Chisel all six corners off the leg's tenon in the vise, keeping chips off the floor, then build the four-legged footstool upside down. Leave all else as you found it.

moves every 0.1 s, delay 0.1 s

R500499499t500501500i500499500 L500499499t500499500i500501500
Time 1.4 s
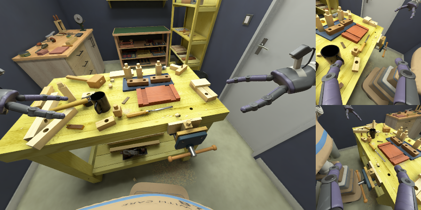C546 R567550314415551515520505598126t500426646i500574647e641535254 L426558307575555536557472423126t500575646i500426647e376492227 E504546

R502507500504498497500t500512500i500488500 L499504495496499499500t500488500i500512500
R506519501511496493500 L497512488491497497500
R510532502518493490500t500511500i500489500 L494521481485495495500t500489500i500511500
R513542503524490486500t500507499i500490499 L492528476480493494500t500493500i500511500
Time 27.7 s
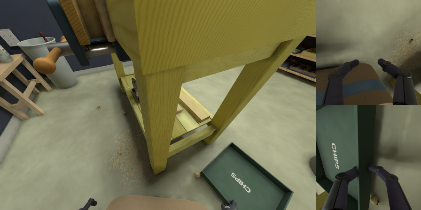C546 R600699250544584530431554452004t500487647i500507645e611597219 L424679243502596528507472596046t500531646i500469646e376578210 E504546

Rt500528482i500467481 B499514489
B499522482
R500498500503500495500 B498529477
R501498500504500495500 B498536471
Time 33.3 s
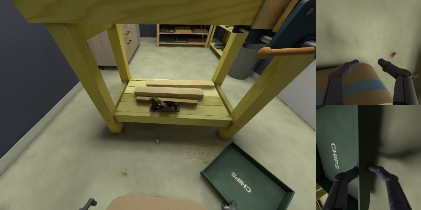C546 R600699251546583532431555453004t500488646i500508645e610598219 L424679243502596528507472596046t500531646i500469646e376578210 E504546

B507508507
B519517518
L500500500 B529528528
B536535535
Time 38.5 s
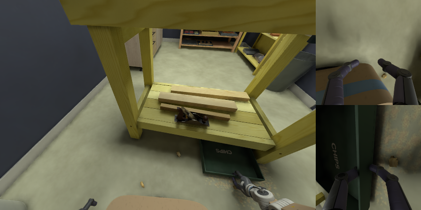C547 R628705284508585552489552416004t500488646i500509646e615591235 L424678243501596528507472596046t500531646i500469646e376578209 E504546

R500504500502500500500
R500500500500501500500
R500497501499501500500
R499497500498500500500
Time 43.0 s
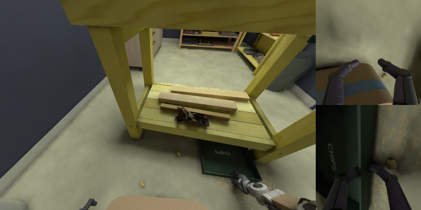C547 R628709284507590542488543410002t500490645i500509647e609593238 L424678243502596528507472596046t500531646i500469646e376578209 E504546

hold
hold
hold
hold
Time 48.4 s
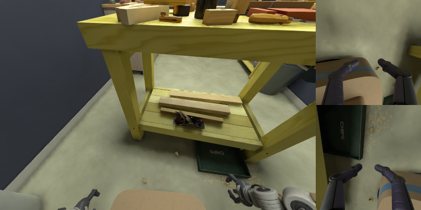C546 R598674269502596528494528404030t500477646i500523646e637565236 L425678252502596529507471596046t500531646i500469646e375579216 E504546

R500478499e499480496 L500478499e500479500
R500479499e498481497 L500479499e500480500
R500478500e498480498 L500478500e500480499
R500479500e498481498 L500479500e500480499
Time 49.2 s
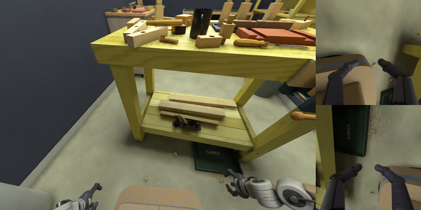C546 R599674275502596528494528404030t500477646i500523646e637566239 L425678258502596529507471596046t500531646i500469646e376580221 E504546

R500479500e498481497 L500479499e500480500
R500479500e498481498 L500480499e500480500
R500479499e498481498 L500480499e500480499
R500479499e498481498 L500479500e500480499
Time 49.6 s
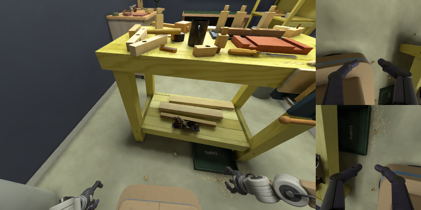C546 R599675278502596528494528404030t500477646i500523646e636567241 L425679261502596528507471596046t500531646i500469646e376580224 E504546

R499477499e499479498 L500477500e500479499
R499478499e499480498 L500478499e500479500
R500478500e498480498 L500478499e500479500
R500478499e499480498 L500478499e500479500
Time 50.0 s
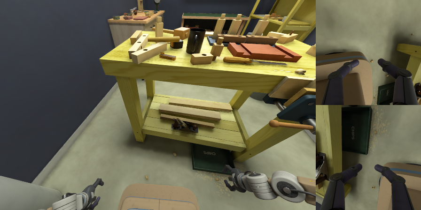C546 R599675280502596528494528404030t500477646i500523646e636567242 L425679263502596529507471596046t500531646i500469646e376581226 E504546

R500478499e499480498 L500478499e500479499
R500478499e499480497 L500478499e500479500
R500478499e499480498 L500478499e500479500
R500478500e499480498 L500478499e500479500
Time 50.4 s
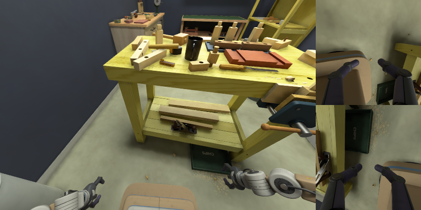C546 R599676282502596528494528404030t500477646i500523646e636568243 L426679265502596529507471596046t500531646i500469646e376581228 E504546

R500478499e499480498 L500478499e500479499
R500478499e499480498 L500479500e500480500
R500477499e499480498 L500478499e500479500
R500479499e499481498 L500479499e500480500
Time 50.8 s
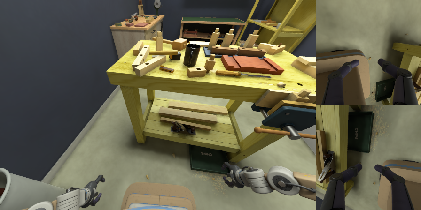C546 R599676284502596528494528404030t500477646i500523646e636568244 L426679267502596529507471596046t500531646i500469646e376581230 E504546

R500480499e498482498 L500480499e500480500
R500479499e498481498 L500480499e501480500
R500478500e499480498 L500478499e500479500
R499478500e499481498 L500478499e500479500
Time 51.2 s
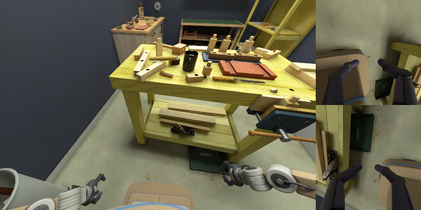C546 R600676286502596528494528404030t500477646i500523646e635569245 L426680269502596529507471596046t500531646i500469646e376582231 E504546

R499478499e499481498 L500477499499500500500e500479500
R500479498e499481498 L500479499e500480500
R500479499e499482497 L500480499e500480500
R500482499e498483498 L500482499e502481500
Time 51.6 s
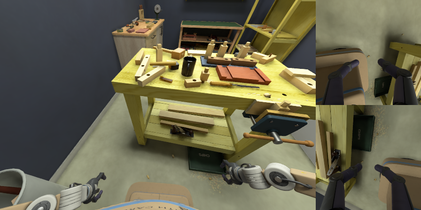C546 R600676287502596528494528404030t500477646i500523646e635570245 L426680270502596528507472596046t500531646i500469646e376581232 E504546

R500486499e497486499 L500485499e503484500
R500489500e498490498 L500489499e502488500
R500492499e499495497 L500493499e500493501
R500495499e500498498 L500495500
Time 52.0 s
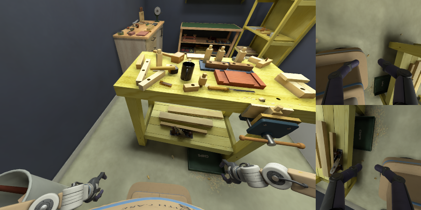C546 R600678288502596528494528404030t500477646i500523646e634571245 L426682271502596528507472596046t500531646i500469646e377583233 E504546

Re500500499 L499497500
hold
R500498499
hold
hold
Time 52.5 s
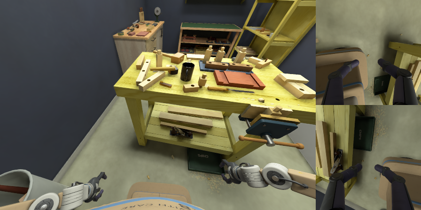C546 R600678288502596528494528404030t500477646i500523646e634572244 L426682271502596528507472596046t500531646i500469646e377582234 E504546

R500496500 L500496500
R500491500e499495498 L500491500e500493501
R500485500e499489496 L500485500e501486501
R500479500e499484495 L500480499e500480501
R500475499e500481495 L500475499e499478502
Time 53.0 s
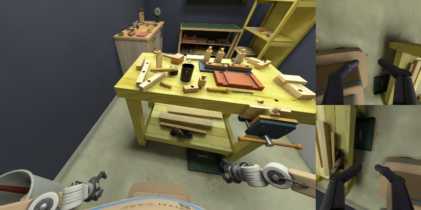C546 R600678288502596528494528404030t500477646i500523646e634572244 L426681272502596528507472596046t500531646i500469646e377582234 E504546

R500472499e501479496 L500473499e498476501
R500475499e500479497 L500476499e499478501
R500479499e499482498 L500479499e500480501
R500479500e499482498 L500478500e500479501
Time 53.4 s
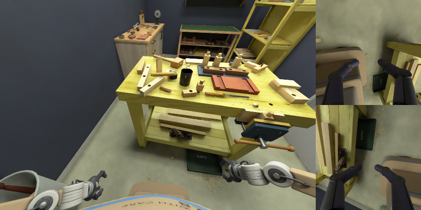C546 R600676289502596528494528404030t500477646i500523646e635572243 L426680272502596528507472596046t500531646i500469646e376581236 E504546

R499478500e499481499 L500478499e500479500
R499477499e499480499 L500478499e500479500
R500478499e499481498 L500479499e500479500
R500478499e499481498 L499478500e500479501
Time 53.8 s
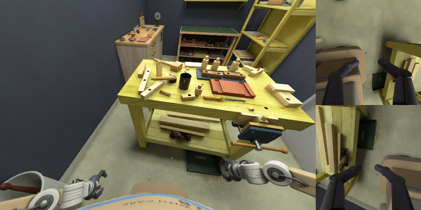C546 R600676290502596528494528404030t500477646i500523646e634573243 L426680273502596528507472596046t500531646i500469646e376581236 E504546

R500480499e499482499 L500480499e500480501
R500479499e499482499 L500479499e500480501
R500478499e499481498 L500479499e500480500
R500480499e499482498 L500480499e501480500
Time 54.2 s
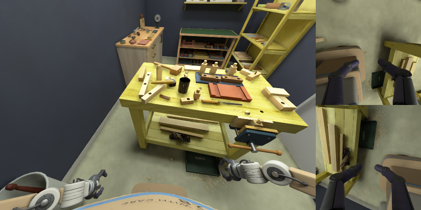C546 R600676291502596528494528404030t500477646i500523646e634573242 L426680274502596528507472596046t500531646i500469646e376581237 E504546

R500481499e498483499 L500481499e501480501
R500483500e497484499 L500483499e502481501
R500488499e497489498 L500488499e502487501
Re498497498
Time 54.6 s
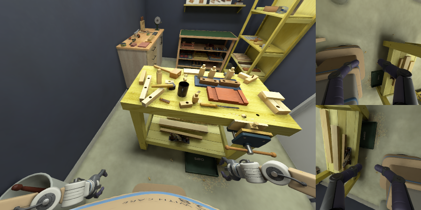C546 R600678291502596528494528404030t500477646i500523646e633575242 L426681274502596528507472596046t500531646i500469646e377582238 E504546

hold
hold
hold
R500497500 L500497500501501500500
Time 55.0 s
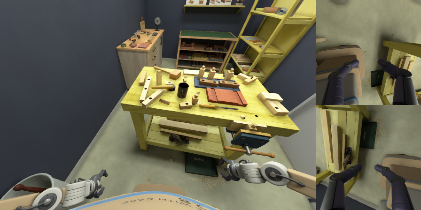C546 R600678291502596528494528404030t500477646i500523646e633575241 L426682274502596528507472596046t500531646i500469646e377582238 E504546

R500491503499501501500 L504487504503506498500
R500483506499502502500 L509475509506512495500
R500475510498504502500 L514463515509519492500
R500471513498505503500 L517456518511523491500
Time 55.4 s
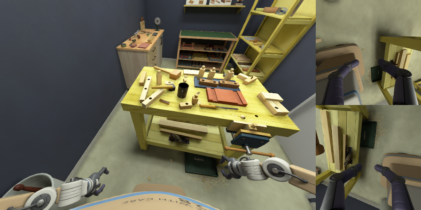C546 R600674293500596527491527404030t500477646i500523646e634574242 L429675277510594533517466593046t500531646i500469646e375579238 E504546

R500469514498505504500 L519451521512525491500
R500469514498504504500 L519450521512525492500
R500469514498505503500 L520450521512526493500
R501470513498505503500 L520452520512525494500
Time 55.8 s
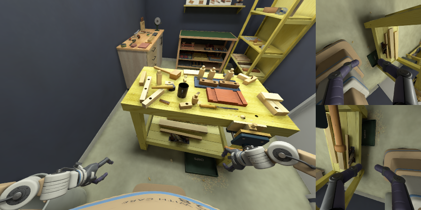C546 R600661299497597524483524404030t500477646i500523646e636569245 L438655286534585540543448574046t500531646i500469646e367566242 E504546

R501469513498505503500 L519452521512525496500
R500469513497505504500 L519452521512525497500
R500469514497505504500 L520451521511526498500
R500469515498504503500 L521451521511525500500
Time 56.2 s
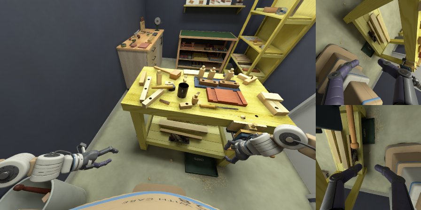C546 R600649305494597522475519405030t500477646i500523646e637564249 L447634295553576538562435544046t500531646i500469646e364556246 E504546

R500469514498504503500 L520451521510524501500
R500470513498505503500e500483515 L520452521510524502500
R500470513498505504500e501478515 L520452521510523504500
R501469513498505504500e499478516 L520452521509522505500
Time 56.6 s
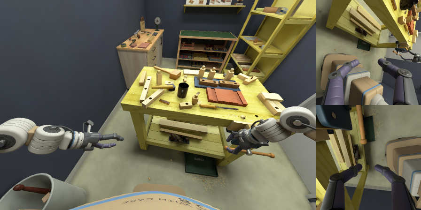C546 R600636311491598520467516407030t500477646i500523646e637559255 L456613305563572528574433508046t500531646i500469646e365553254 E504546

R501469513498505503500e499479514 L520452521509521506500
R500469513498504503500e498478514 L520451521509520507500
R500469513498504504500e497477514 L521450521509520508500e531479554
R500469513498505504500e496477513 L521450521508519509500e532463551
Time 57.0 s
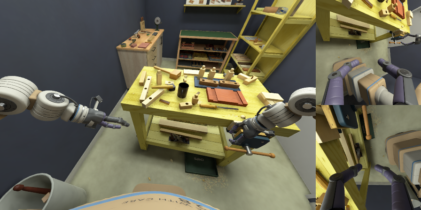C546 R600623317487598518460511409030t500477646i500523646e637549260 L465593313563575519577441476046t500531646i500469646e374553272 E504546

R500469513498505503500e495477513 L522450521508517510500e534451545
R500470513498505503500e494478513 L521450520507515510500e536443535
R500469513498505504500e493476512 L521449520507514511500e538437527
R500469512498504504500e492476512 L521449520507513511500e541434517
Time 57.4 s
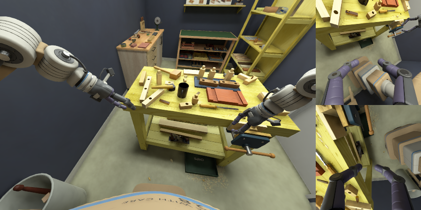C547 R600610323483597516453506412030t500477646i500523646e635539264 L473573322556582512575456451046t500531646i500469646e387534291 E504546

R500468513498504503500e491475512 L522449521507511511500e546433509
R500471512498505503500e490476512 L521451519506509510500e547437499
R499475510499504502500e491480510 L516459516506507508500e543448494
R499481507499503502500e492485507 L511470511505505506500e534463492
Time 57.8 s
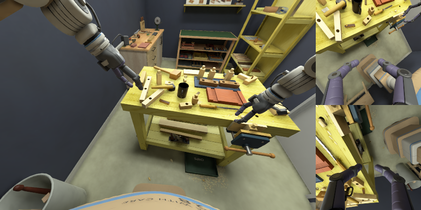C547 R600598328479597514447501415030t500477646i500523646e632529268 L482553331544589511572472436046t500531646i500469646e406506295 E504546

R498489503e494492506 L505483505503503503500
Re497496503
hold
L498499499
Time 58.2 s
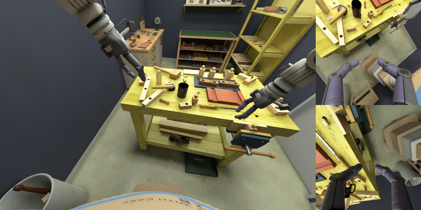C547 R600595330478597514445499416030t500477646i500523646e630524269 L484547334540591512570478433046t500531646i500469646e414496292 E504546

hold
hold
hold
hold
R498498498 L498499497
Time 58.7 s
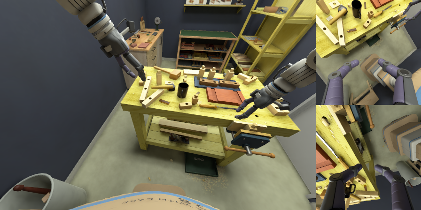C547 R600595330478597514445499416030t500477646i500523646e630524269 L484547334541591512570478433046t500531646i500469646e414496292 E504546

hold
L498499498
hold
hold
B500497503
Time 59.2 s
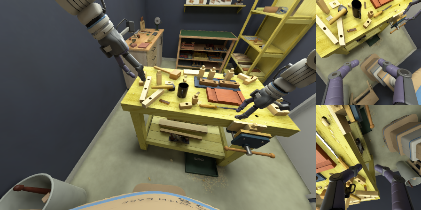C547 R600595330478597514445499416030t500477646i500523646e630524269 L484547334541591512570478433046t500531646i500469646e414496292 E504546

B499489512
B499478524
B498466537
B498457546
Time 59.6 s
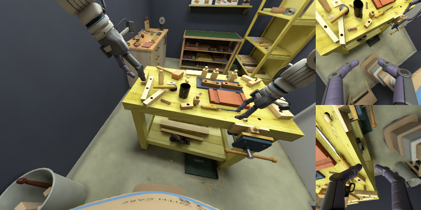C547 R600594330478597514445500416030t500477646i500523646e631524268 L484547334541590512570477433046t500531646i500469646e415496294 E504546

B498449555
B499444561
B499439567
B498440565
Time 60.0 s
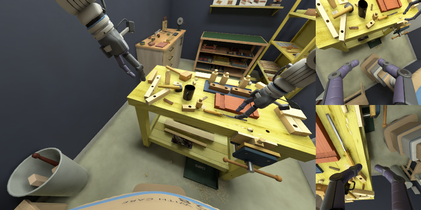C546 R600595330478597514445500416030t500477646i500523646e628524267 L484547334541590512570478433046t500531646i500469646e413496295 E504546

B498441564
B498447558
B498453551
B499462541
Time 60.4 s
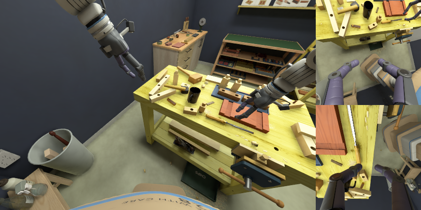C546 R599595330478597514445499416030t500477646i500523646e628524268 L484547334541591512570478433046t500531646i500469646e412496295 E504546

B499472530
B499485517
hold
hold
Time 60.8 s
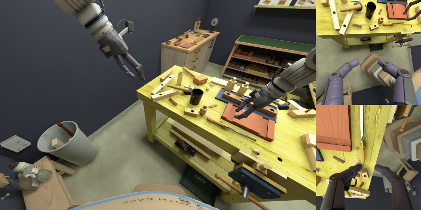C547 R599595330478597514445499416030t500477646i500523646e628524269 L483547334541591512570478433046t500531646i500469646e412496292 E504546

hold
hold
hold
hold
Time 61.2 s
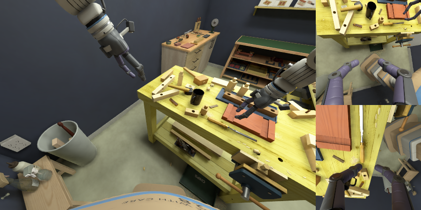C547 R600595330478597514445499416030t500477646i500523646e630524269 L484547334541591512570477433046t500531646i500469646e414496292 E504546

hold
hold
hold
Lt500505502i500495502
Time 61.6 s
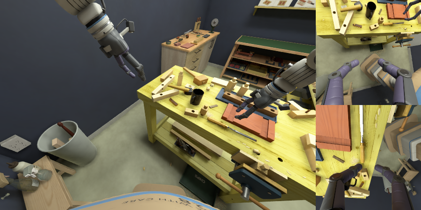C547 R600595330478597514445499416030t500477646i500523646e630524269 L484547334541591512570478433046t500531646i500469646e414496292 E504546

Lt500515504i500481504
Lt500532503i500469503
Lt500537499i500464499
Lt500525497i500472496
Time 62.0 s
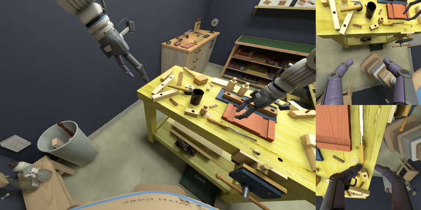C547 R600595330478597514445499416030t500477646i500523646e630524269 L484547334541591512570478433089t500553650i500448651e414496292 E504546

Lt500515496i500484496
Lt500507498
hold
Lt500501500
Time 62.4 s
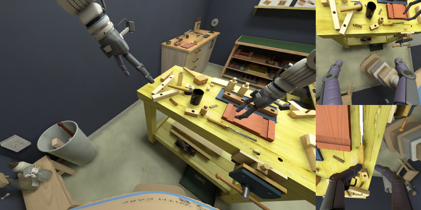C547 R600595330478597514445499416030t500477646i500523646e630524269 L484547334541591512570478433126t500575646i500427647e414496292 E504546

R499500499t500495500i500504500 Lt500494500i500505500
R502513502i500505500e497502504 L499499499t500487500i500512500
R506528505e497508506 Li500512500
R508535506e497514507 L499500500t500490499i500511499e503496499
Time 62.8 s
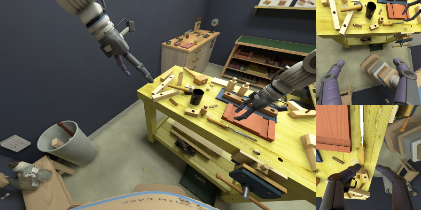C546 R601599331478597514445499416037t500473646i500526647e630524270 L484547334541591512570477433116t500567647i500434647e414496292 E504546

R508538506 L500500500t500493500i500511500e503495498
R508538506 L499499500t500494500i500511500e503496498
R507535507 L499499500t500494500i500512500e503497499
R504523504 Lt500494500i500512498e503498499
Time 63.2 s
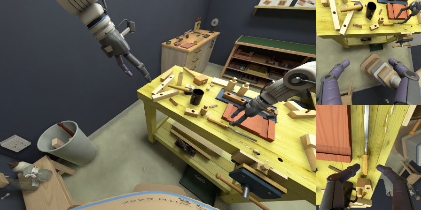C547 R605615334478597513445499416040t500472646i500528647e628531272 L484547334540591512570478433094t500558646i500447647e414495291 E504546

Lt500493500i500512494
Lt500492500i500512488
R499497498501500499500 Lt500492500i500512486
Lt500492496i500504493
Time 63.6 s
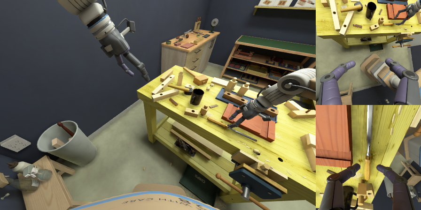C547 R605619335478597514445499416040t500472646i500528647e628534274 L484547334541591512570478433069t500549646i500463639e414494291 E504546

Lt500492493i500504494
Lt500491490
Lt500489487
Lt500489495i500505498
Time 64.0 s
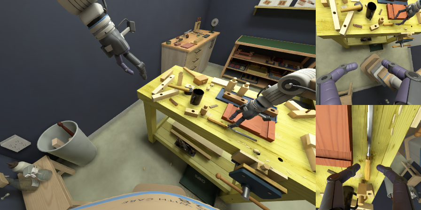C547 R605619335479597514445500416040t500472646i500528647e628534273 L485547335541591512570478433052t500538638i500469631e414494291 E504546

R498498499 Lt500502501i500499500
Lt500501499i500499500
Lt500500496
Lt500495497i500506498
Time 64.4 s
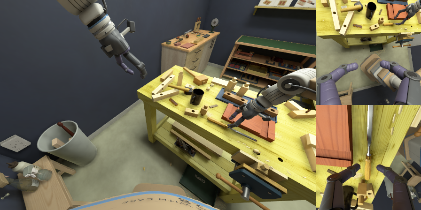C547 R605619335479597514445500416040t500472646i500528647e628534274 L485547334541591512570478433048t500534634i500469630e414494291 E504546

Lt500492499i500514495
R499501498t500506500i500495500 Lt500500499i500499501
R499507498 Lt500502498i500495502
R499514497i500495500
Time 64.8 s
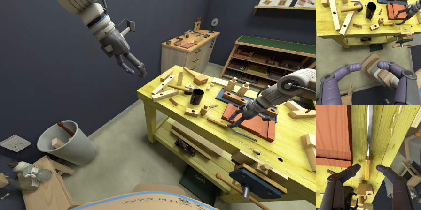C547 R605620335479597514445500416035t500474646i500526647e628534274 L485547334541591512570478433037t500529631i500476629e414494291 E504546

R499518498t500503499i500496499
R499518498t500500499i500498500
R499516498t500499500
R499512498t500499500
